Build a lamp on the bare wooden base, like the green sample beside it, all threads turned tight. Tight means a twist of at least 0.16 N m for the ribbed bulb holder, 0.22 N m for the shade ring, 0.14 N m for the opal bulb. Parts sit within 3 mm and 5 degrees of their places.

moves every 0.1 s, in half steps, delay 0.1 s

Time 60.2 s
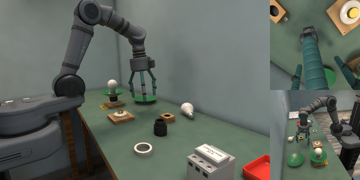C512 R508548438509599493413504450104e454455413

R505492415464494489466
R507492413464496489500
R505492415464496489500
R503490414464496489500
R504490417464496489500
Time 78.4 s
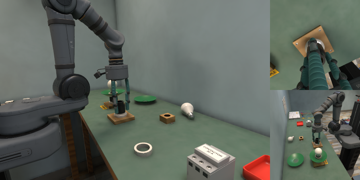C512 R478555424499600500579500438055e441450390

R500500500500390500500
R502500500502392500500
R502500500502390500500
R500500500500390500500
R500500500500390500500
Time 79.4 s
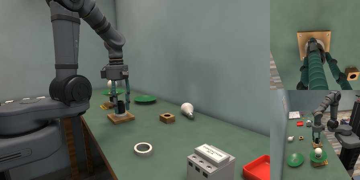C512 R478555424500600500521500598055e448450384

hold
R500500500500500500485
hold
hold
hold
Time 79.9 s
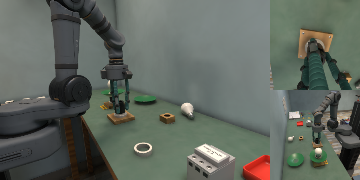C512 R478555424500600500517500599047e448450383

R500500500
hold
R500500500500508500500
R500500500500548500500
R500500500500588500500
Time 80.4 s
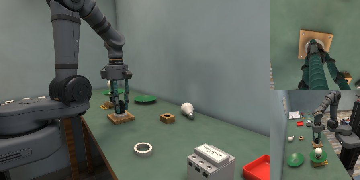C512 R478555424500600500524500597045e447450384

R500500500500606500500
R500502500500610500500
R500502500500610500500
R500502500500610500500
R500502500500610500500
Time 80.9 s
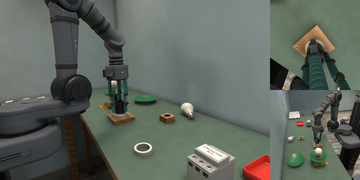C512 R478555424500600500595500532045e445450387

R500502500500610500500e481500518
R500502500500610500500
R500502500500612500500
R500502500500612500500
R500502500500610500500
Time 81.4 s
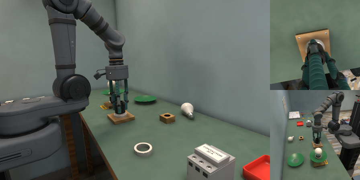C512 R478555424500600500568500427045e440450391

R500502500500610500500
R500502500500610500500
R500502500500608500500
R500502500500610500500
R500502500500610500500
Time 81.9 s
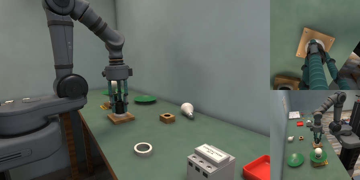C512 R478555424500600500482500402045e436450396

R500502500500610500500
R500502500500610500500
R500502498500610500500
R500502498500610500500
R500502498500610500500
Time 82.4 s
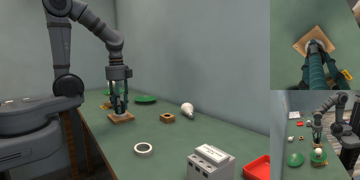C512 R478555424500600500406500466045e433450402

R500502498500612500500
R500502498500610500500
R500502498500610500500
R500502498500610500500
R500502498500610502500
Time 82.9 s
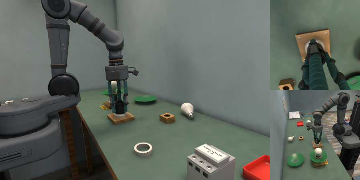C512 R478555424500600500424500565045e431450407

R500502498500602502500
R500502498500564500500
R500502498500522500500
hold
hold
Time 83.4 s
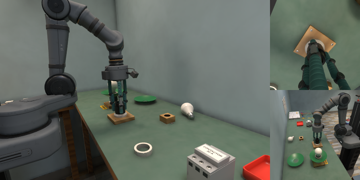C512 R478556424500600500474500597045e430451408

R500502498500500500510
hold
hold
hold
R500500502500490500500
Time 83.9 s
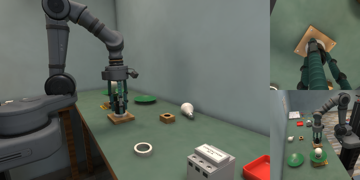C512 R478556424500600500474500597055e430451408

R500500502500452500500
R500500500500412500500
R500500498500392500500
R502498500500388500500
R500500500500390500500
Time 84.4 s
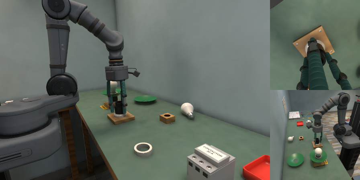C512 R478556424500600500420500561055e431450406

R500500500500390502500
R500500500500390500500
R502500500502390500500
R500500500502388500500
R500500500500390500500
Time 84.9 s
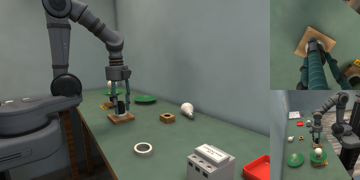C512 R478556424500600500408500461055e433450402

R500500500500392500500
R500500500500390502500
R500500500501388502500e519500474
R500500500502390500500
R500500500502390500500
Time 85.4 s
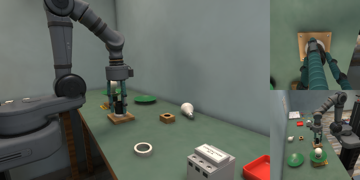C512 R478556424500600500487500401055e437450396

R500500502500390500500
R500500500500390500500
R500500500500390502500
R500500500500390502500
R500500500502390500500
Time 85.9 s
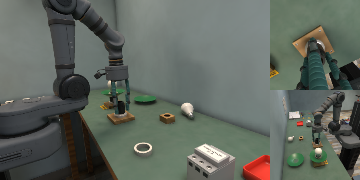C512 R478556424500600499579500438055e441450391

R500500500502390500500
R500500500500390500500
R502500500500390500500
R500500500500390500500
R498500500500390502500
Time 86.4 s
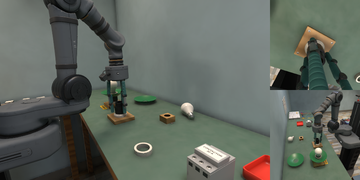C512 R478556424500600500593500537055e445450386

R500500500500390502500
R502500500502388500500
R500500500502398500500
R500500500500436500500
R500500500500478500500
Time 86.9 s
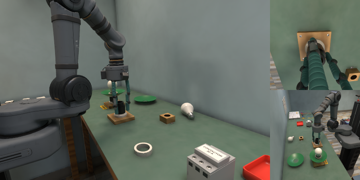C512 R478556424499600500521500598055e448451384

hold
R500500500500502500484
hold
R500500500500500500500
hold
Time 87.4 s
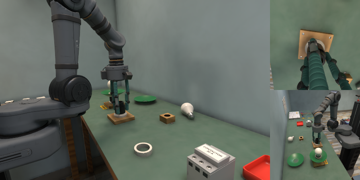C512 R478556424499600500518500598046e448451384

hold
R500500500
R500500500500508500500
R500500500500544500500
R500500500500582500500
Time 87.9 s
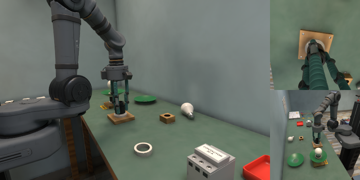C512 R478556424499600500531500595045e448451384

R500500500500600500500
R500500500500604500500
R500500500500604500500
R500500500500604500500
R500500500500602500500
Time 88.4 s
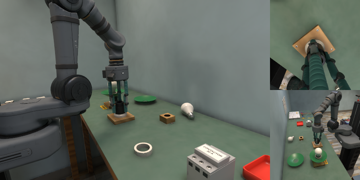C512 R478556424500600500593500538045e445450387

R500500500500604500500
R500502500500606500500
R500502500500604500500
R500502500500602500500
R500502500500604500500
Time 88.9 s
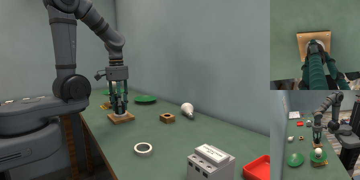C512 R478556424500600500583500444045e441450390

R500502500500604500500
R500502500500602500500
R500502500500604502500
R500502500500606502500
R500502500500602500500
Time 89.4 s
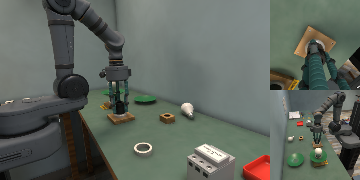C512 R478556424500600500489500401045e437450395

R500502500500602500500
R500502500500604500500
R500502500500606500500
R500502498500604500500
R500502498500602500500
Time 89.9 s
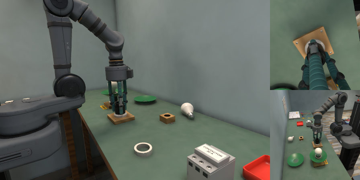C512 R478556424500600500416500445045e434450400

R500502498500592500500
R500502498500582500500
R500502498500580500500
R500500498500582502500
R498500500500590500500
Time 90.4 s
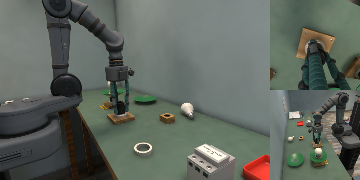C512 R478556424499600500402499518047e433450404

R500500498498580500500
R500500498498554500500
R500500498500534500500
hold
hold
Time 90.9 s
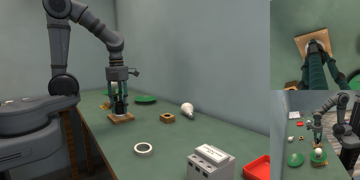C512 R478556424500600500421500561047e432450406

R500500498500504500512
hold
hold
hold
R500498502
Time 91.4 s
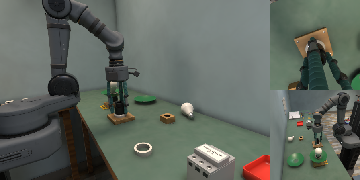C512 R478556424500600500422499563059e432450406

R500488502500492500500
R500478500500480500500
R502468499500470500500
R502462500500466500500
R501458502500464500500
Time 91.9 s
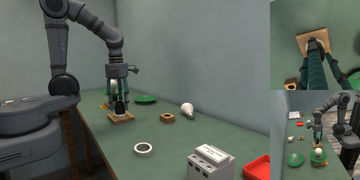C512 R478551424500600500413500549059e429450403

R501460504502464500467
R506464508506464500500
R512470511511464499500
R517480516513466497500
R521488524515466498500
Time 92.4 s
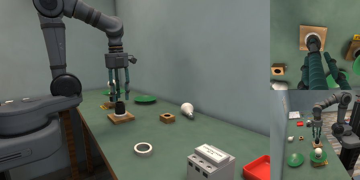C512 R480541426500600506401499517042e427450399

R524494527515466498500
R526496527516466496500
R526496527516468494500
R526498529515468491500
R528498530515468491500
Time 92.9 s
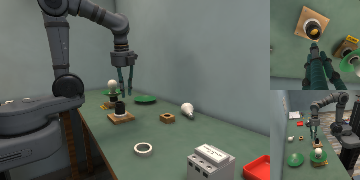C512 R486539433500598520401503486026e434450398

R528498530515468491500
R528498530515468489500
R526500529515468489500
R526500529516468487500
R528500530516468487500
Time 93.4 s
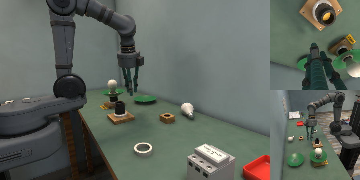C512 R493539442501595532411515457026e442450396

R526500529516468485500
R526502527514470485500
R522506526514470485500
R522506526515470483500
R523508524515470483500
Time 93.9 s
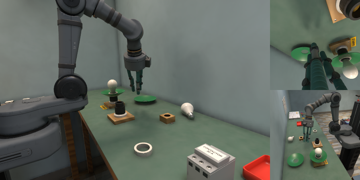C512 R500540449501589545430533436026e450451396

R521510522515470481500
R520514519515472481500
R517516521515472481500
R518518519515472479500
R516522518514472477500
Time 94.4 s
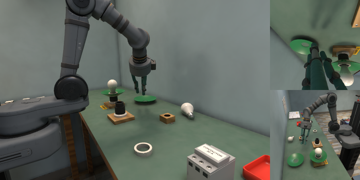C512 R506544455502582557457552426026e458453394

R515524516514474477500
R513524516514474479500
R511526513514476479500
R510528511514478479500
R505526512508484483500
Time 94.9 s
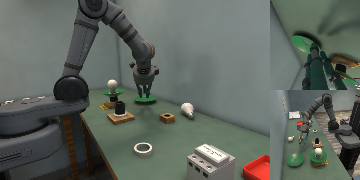C512 R509551460503573568487568428026e469456395

R505522514505490489500
R502514509
R501504502500498498500
hold
hold
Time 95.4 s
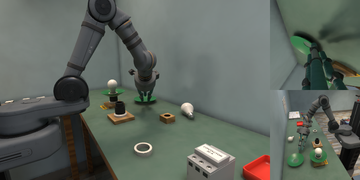C512 R510554462503571571497571429026e472458396

R500518516
R499532531
R500534535
R501526527
R501520521
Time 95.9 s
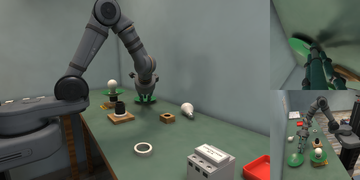C512 R510560468502571571497571429026e476461402

R501518519
R501510513
R499502504
hold
R500502500500500500474
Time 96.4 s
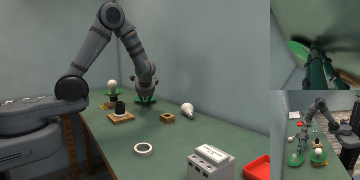C512 R510563471503571571497571429026e478463405

hold
hold
hold
hold
hold
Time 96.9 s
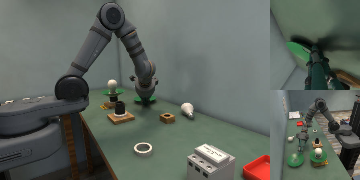C512 R510563471503571571497571430010e478463405

hold
hold
hold
hold
hold
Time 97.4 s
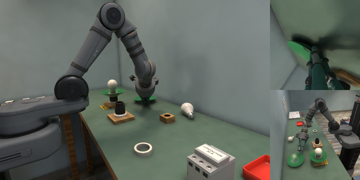C512 R510563471503569572497572431008e478463404

R501480496
R499450496
R495426488496494501500
R491412479500488502500
R482416454503482503500
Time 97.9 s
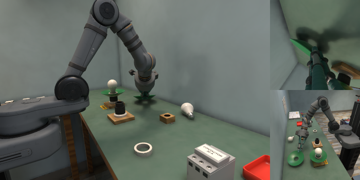C512 R510551469500570571498571430005e470457398

R473432434505478503500
R467454418509476504500
R463476410509476504500
R462490406509478504500
R460496405509480504500
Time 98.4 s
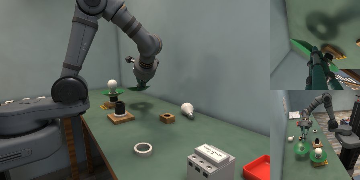C512 R502538449485566574510575435005e467454382

R460498404511480505500
R460498404512478503500
R462500404512478503500
R462500404512480503500
R464506411512482503500
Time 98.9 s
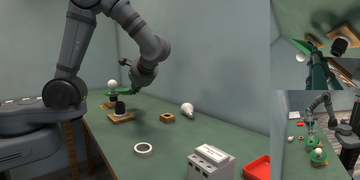C512 R492537423470558576520581445005e470455365

R467512424512484503500
R477520451509488504500
R490522475505492503500
R496516491502496500500
hold
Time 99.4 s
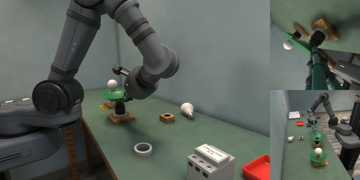C512 R486542409460551576523586454005e477459357

hold
hold
R502502500500500502500
R502504500499500504500
R500510500
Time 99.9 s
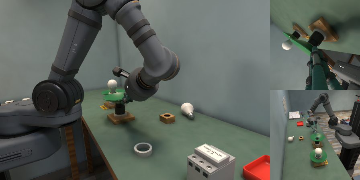C512 R486542409460552576523586454005e478459357

R500514500
R500516500
R500516500
R500516500
R500514498
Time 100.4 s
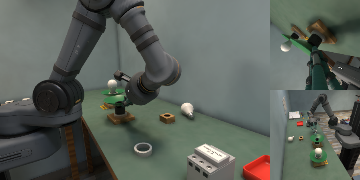C512 R486546409460551576522586454005e481461357

R500508498
hold
hold
hold
R500500500500500500519
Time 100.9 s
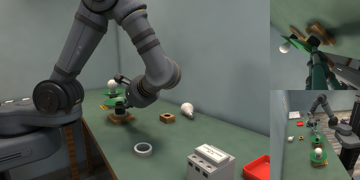C512 R486548409460551576522586453005e482462357

hold
hold
hold
hold
hold
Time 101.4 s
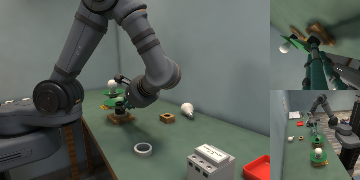C512 R486548409460551576522586453025e482462357

R504494491
R515484471498500500500
R519482457489498495500
R517490457480496491500
R514500462472496487540
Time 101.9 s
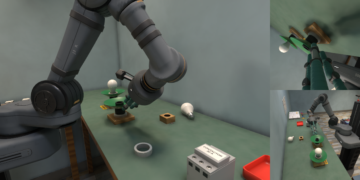C512 R489545401461559571526581447025e477459355

R513506464467494484540
R511508464465494483540
R511508464465494485538
R511508464465494485500
R511508464465494485500
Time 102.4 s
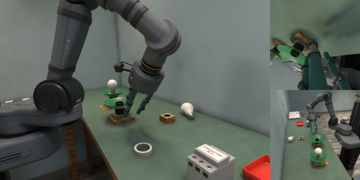C512 R493547391469583546540555427057e466454361

R511508464465494485500
R511508464467492485500
R511508464464492487500
R512506462464492487500
R513506464464492487500
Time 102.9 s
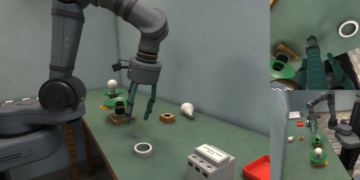C512 R496549381479597514550523417070e458452367

R511506464464494487500
R511504464464494487500
R510504461464492487500
R512504462464492489500
R511504464464494489500
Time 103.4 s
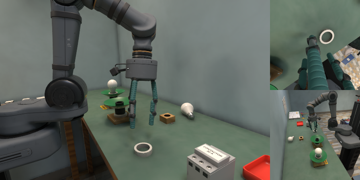C512 R499550370491598481556489418070e454451374

R510504469469496490500
R508502477477496492500
R504500484484496496500
R501500494
hold
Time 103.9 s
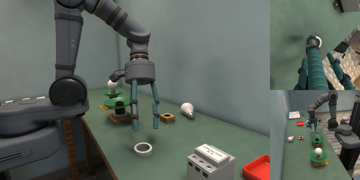C512 R501551365498593462558471424070e454451379

hold
hold
R500508494510498500500
R499518487520496501500
R499526481529492501500
R497532479533490500500
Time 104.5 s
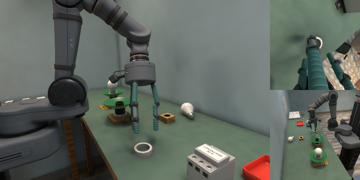C512 R501553363498596472560479423070e453451373

R499534479535490500500
R499532481533490500500
R499534485525490498500
R500532492515490498500
R501520496
